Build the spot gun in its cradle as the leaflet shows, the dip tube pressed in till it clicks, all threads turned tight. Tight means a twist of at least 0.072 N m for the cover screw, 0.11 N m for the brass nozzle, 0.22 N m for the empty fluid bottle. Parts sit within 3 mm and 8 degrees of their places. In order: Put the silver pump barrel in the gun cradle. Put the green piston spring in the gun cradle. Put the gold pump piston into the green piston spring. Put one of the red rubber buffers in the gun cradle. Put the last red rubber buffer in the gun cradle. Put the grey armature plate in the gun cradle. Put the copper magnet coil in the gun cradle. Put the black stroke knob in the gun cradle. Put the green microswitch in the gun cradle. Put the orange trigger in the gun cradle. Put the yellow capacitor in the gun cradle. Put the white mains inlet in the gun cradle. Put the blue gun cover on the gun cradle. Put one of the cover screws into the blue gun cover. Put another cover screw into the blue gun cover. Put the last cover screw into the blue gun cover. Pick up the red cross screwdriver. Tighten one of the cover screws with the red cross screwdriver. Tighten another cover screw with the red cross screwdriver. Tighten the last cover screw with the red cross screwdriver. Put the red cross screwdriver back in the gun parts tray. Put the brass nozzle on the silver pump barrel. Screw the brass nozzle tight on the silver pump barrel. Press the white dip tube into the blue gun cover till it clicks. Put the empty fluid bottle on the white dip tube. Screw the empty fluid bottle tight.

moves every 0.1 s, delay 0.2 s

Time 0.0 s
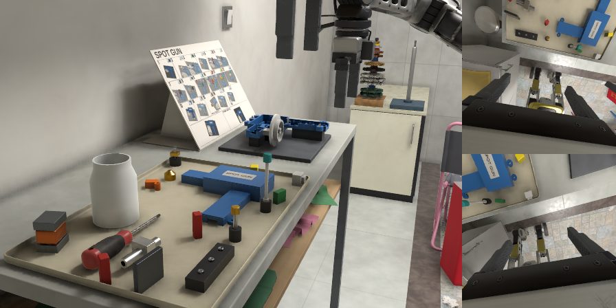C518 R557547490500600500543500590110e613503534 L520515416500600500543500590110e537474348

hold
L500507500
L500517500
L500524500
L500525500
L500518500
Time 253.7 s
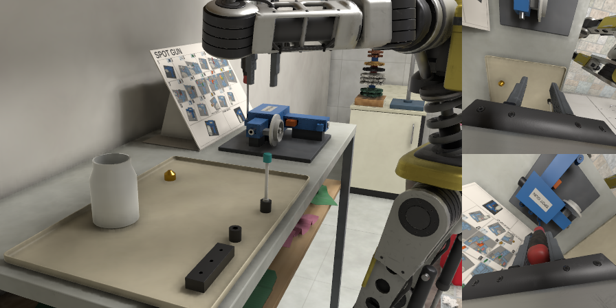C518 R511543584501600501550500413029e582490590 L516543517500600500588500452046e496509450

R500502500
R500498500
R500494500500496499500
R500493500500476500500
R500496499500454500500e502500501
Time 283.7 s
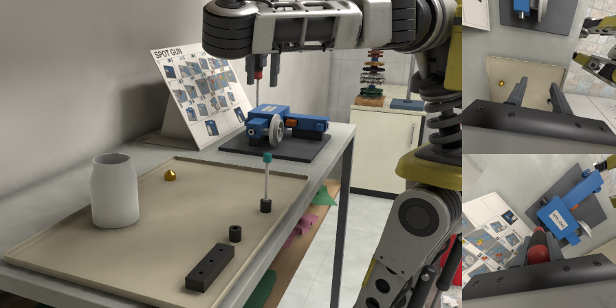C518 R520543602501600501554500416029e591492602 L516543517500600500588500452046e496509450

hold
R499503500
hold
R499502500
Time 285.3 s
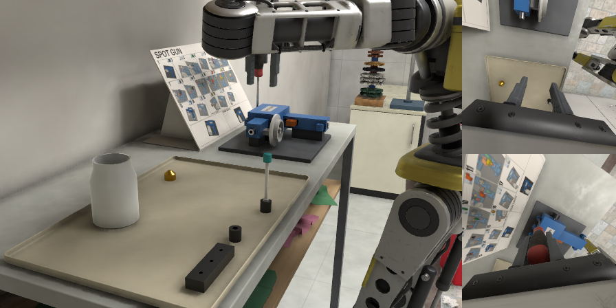C518 R520541602499600502593500538029e592492603 L516543517500600500588500452046e496509450

R500500499500441500500e501500501
R500500499500441500500
R500499500501442500500
R500500500501442500500
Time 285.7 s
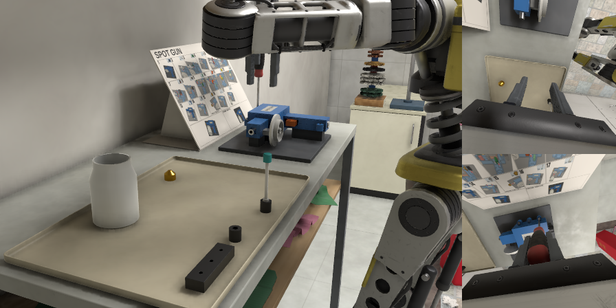C518 R520542602498600500529500596029e592493604 L516543517500600500588500452046e496509450

R500500500500441500500e500501500
R500500500500441500500
R500499500500441500500
R500500500500441500500e498500498
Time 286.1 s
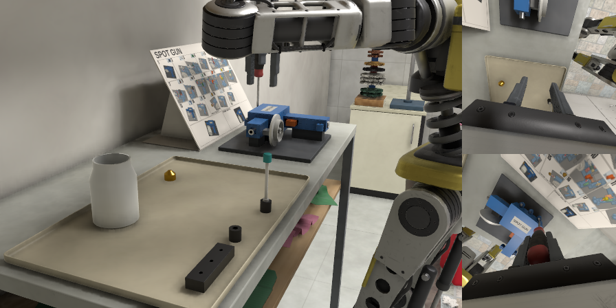C518 R520542602498600499444500583029e592495604 L516543517500600500588500452046e496509450

R500500500500442500500
R500500499500442500500
R500501499500441500500
R500502501500446501500e500500500
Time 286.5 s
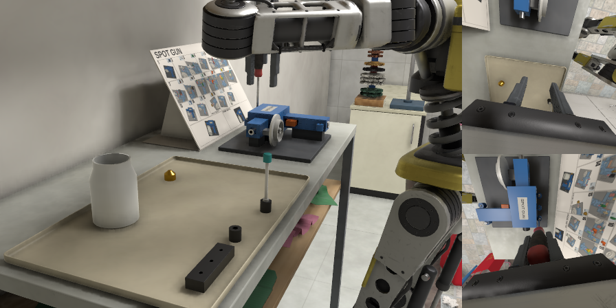C518 R520542602500600498400500508029e591495603 L516543517500600500588500452046e496509450

R500505500500469501500
R500506500500497500500
R500505500500526500500
R500504500500548500500
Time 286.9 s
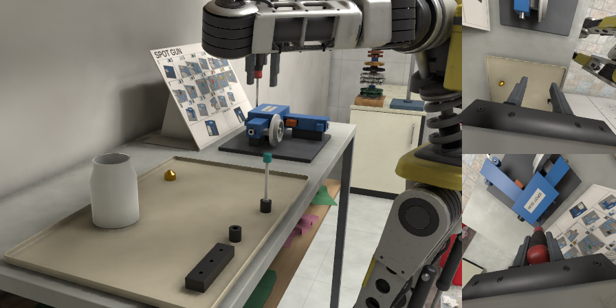C518 R520543602501600498413500450029e591496603 L516543517500600500588500452046e496509450

R500503501500557500500
R500503501500558500500e502498502
R500503501500559500500
R500503500500559500500
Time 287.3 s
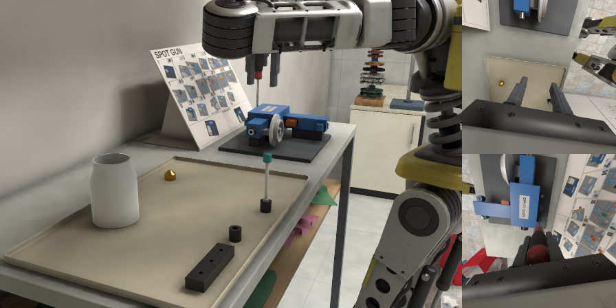C518 R520543602499600498402499518029e592497604 L516543517500600500588500452046e496509450

R499503501500559499500e502500500
R499503501499559499500
R500503501500559500500e502497501
R500503500500559500500
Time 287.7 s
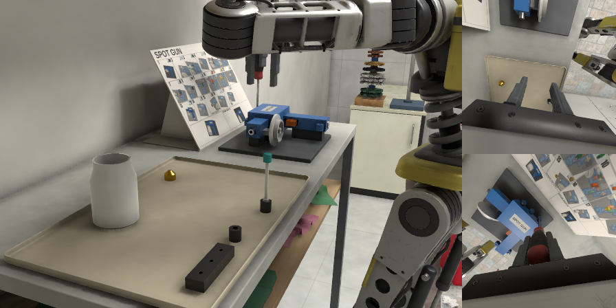C518 R519543602498600499451500587029e592496604 L516543517500600500588500452046e496509450

R500503501500559500500
R500503501499559500500e500498500
R500503500500559500500
R500503500500559500500
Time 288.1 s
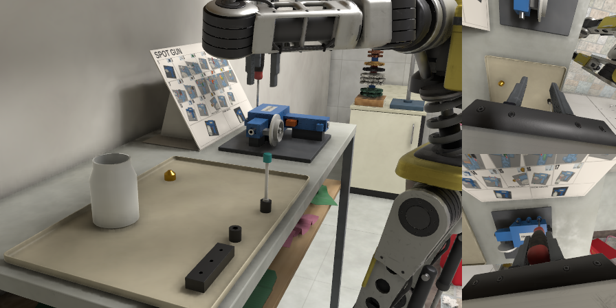C518 R519543602498600501537500593029e592495604 L516543517500600500588500452046e496509450

R500503500500558500500
R500503501499558500500e498498498
R500503500499559500500
R500503500500559500500
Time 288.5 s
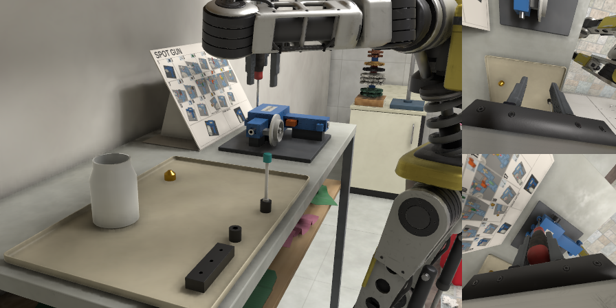C518 R520543602499600502595500531029e592494604 L516543517500600500588500452046e496509450

R500503500500559500500e498498498
R500503500500559500500
R500503500500559500500
R500503500500555500500e499498499
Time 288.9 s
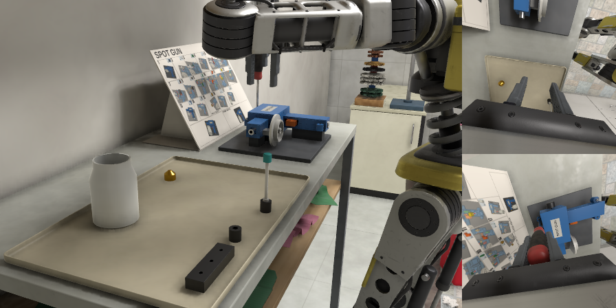C518 R520543602501600501584500446029e591493602 L516543517500600500588500452046e496509450

R500503500500534500500
R500503500500512500500
R500503500500503500500
hold
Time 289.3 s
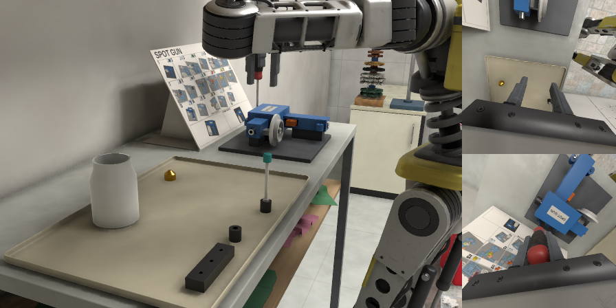C518 R520543602502600501536500407029e591492602 L516543517500600500588500452046e496509450

hold
R500498500
R500494500500496500500
R500493500500475500500
R500496500500453500500
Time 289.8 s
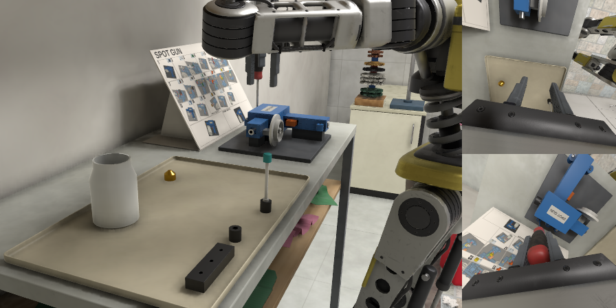C518 R520543602502600501536500407029e591492602 L516543517500600500588500452046e496509450

R499499501500444500500e500500500
R499500501500442500500
R500500500500442500500
R501500500500442500500
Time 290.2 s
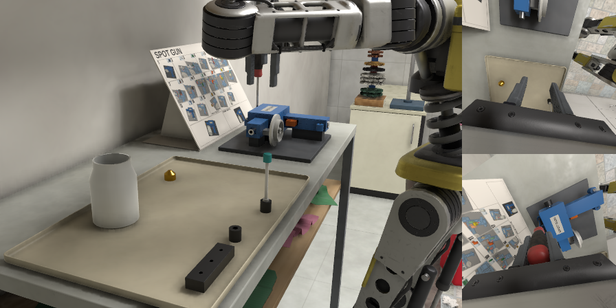C518 R520542602501600502587500451029e591492602 L516543517500600500588500452046e496509450

R500500500500441500500e502500502
R499500500500441500500
R499499499500442500500
R500500499500442500500
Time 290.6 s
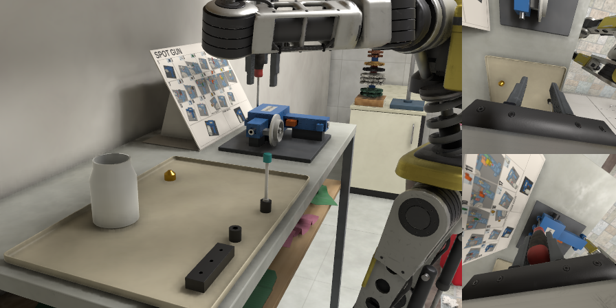C518 R520542602499600501593500538029e592493603 L516543517500600500588500452046e496509450

R500500500501441500500e501501501
R500500500501441500500
R500500500500441500500
R500500500500442500500e499501500
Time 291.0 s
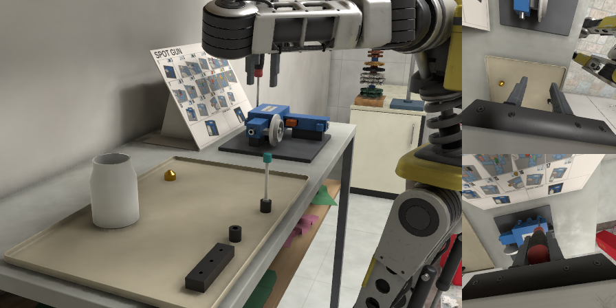C518 R519542602498600501529500596029e592494604 L516543517500600500588500452046e496509450

R500500500500442500500
R500500500500441500500
R501501500500441500500e500502500
R500500500501441500500
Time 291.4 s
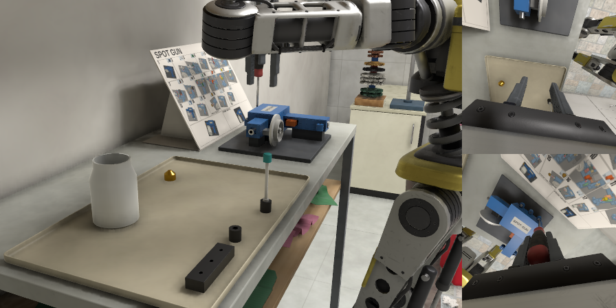C518 R519542602498600499444500583029e592495604 L516543517500600500588500452046e496509450

R500499500501441500500
R500500499500442500500e499500498
R500501500500442500500
R500502500500446500500
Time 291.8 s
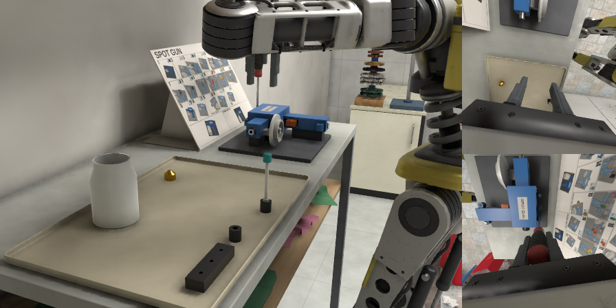C518 R520542602500600498400500508029e591496603 L516543517500600500588500452046e496509450

R500505500500469500500
R500506500500497501500
R500504500500526501500e502499503
R500504500500547500500e502498502
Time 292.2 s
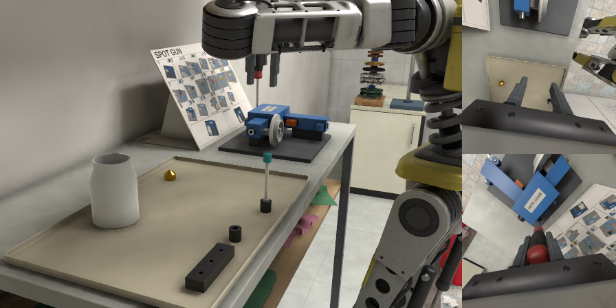C518 R520543602501600498413500450029e591497603 L516543517500600500588500452046e496509450

R499503501500557500500e503499502
R500503501500559500500
R500503501500559500500
R500503501500559500500e502499502
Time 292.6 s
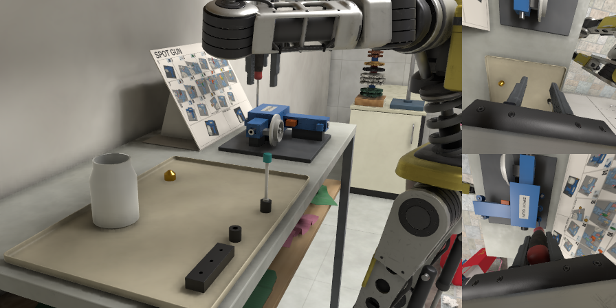C518 R520543602499600498402500518029e592496604 L516543517500600500588500452046e496509450

R500503501500559500500
R500503501500559500500
R500503501500559500500e499498500
R500503501499559500500
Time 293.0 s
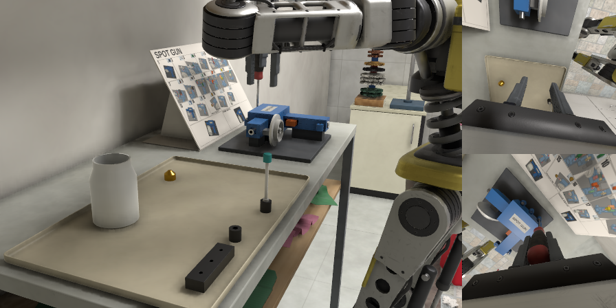C518 R520544602498600499451499587029e592496604 L516543517500600500588500452046e496509450

R500503501500558500500
R500503500500558499500e499498498
R500503500500559500500
R500503501499559500500
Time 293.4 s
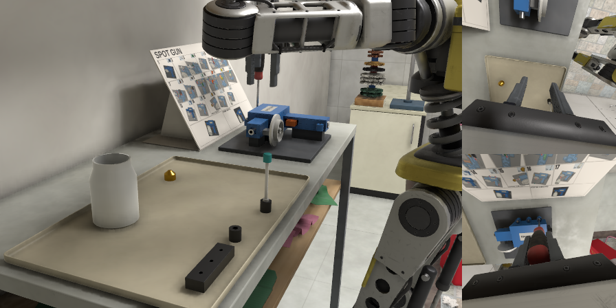C518 R520544602498600501526500597029e593495604 L516543517500600500588500452046e496509450

R500503501499559500500e498498498
R500503500500559500500
R500503500500559500500
R500503500500559500500
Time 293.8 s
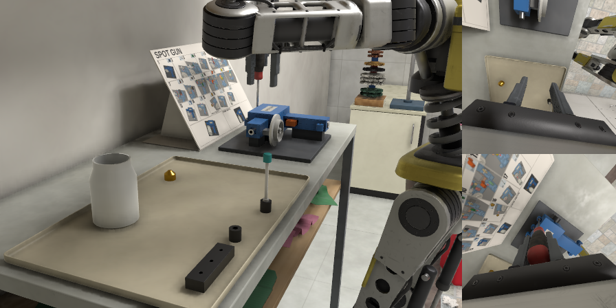C518 R520544602499600502595500531029e592494603 L516543517500600500588500452046e496509450

R500503500500559500500e498498498
R500503500500559500500
R500503500500559500500
R500503500500555500500e500499499
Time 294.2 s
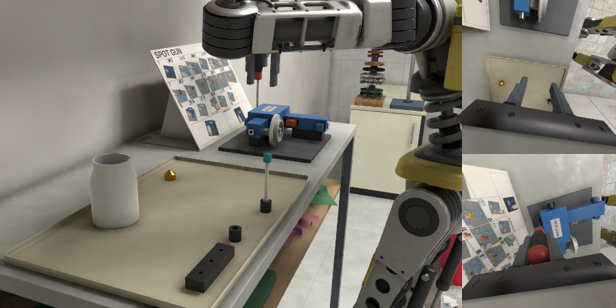C518 R520544602501600502584500446029e591493603 L516543517500600500588500452046e496509450

R500503500500534500500
R500503501500512500500
hold
hold
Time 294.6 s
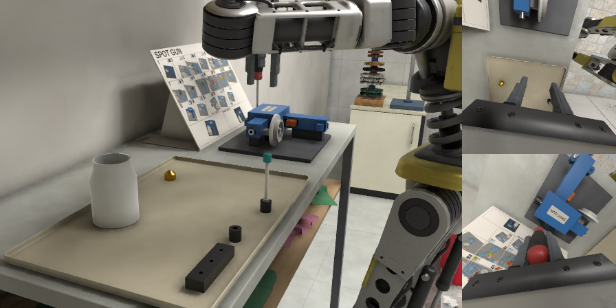C518 R520544602502600501536500407029e591493602 L516543517500600500588500452046e496509450

R500498500
R500494500500497500500
R500494500500476500500
R500497500500453500500e500499500
R500499500500443500500
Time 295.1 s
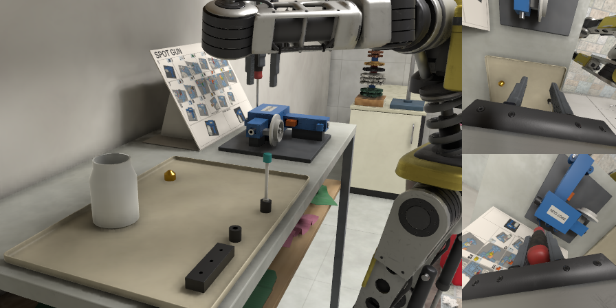C518 R520543602502600501537500407029e591492602 L516543517500600500588500452046e496509450

R500499501500442500500
R500500500500442500500e501501502
R500500500500441500500
R500500500500441500500
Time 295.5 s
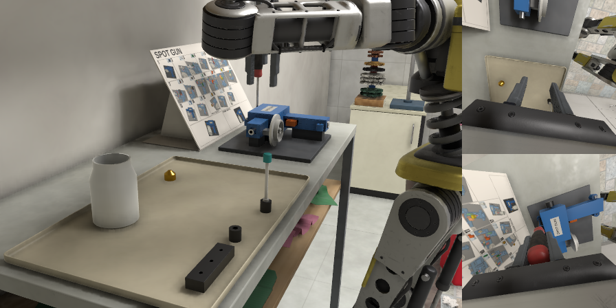C518 R520542602500600502592500461029e591493602 L516543517500600500588500452046e496509450

R500500500500442500500e502501502
R499500500500442500500
R499500500500441500500
R500500499501441500500e501501501
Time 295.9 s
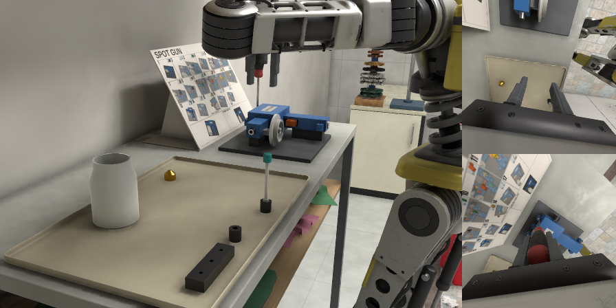C518 R520542602499600501588500548029e592493603 L516543517500600500588500452046e496509450

R500500500501442500500
R500499500500442500500
R500500500500441500500e499501500
R500500500500441500500
